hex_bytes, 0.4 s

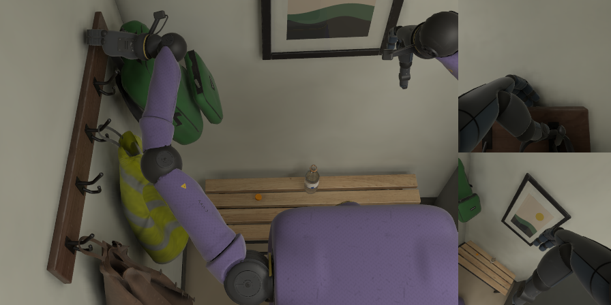R 285 829 674, 0 100 -4, 1 4 100, 83, tips 17 -11 104, 26 92 107, 7 92 107. L -387 960 902, -64 55 54, 77 54 35, 43, tips 15 -9 105, 26 -68 106, 7 -68 106. Camera 2216, -6 86 50, 100 7 0

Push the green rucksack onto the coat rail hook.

7F38508887E888581700080080080080080080080080080082280F7BD8008008004DF81484C80980079A80180079A801
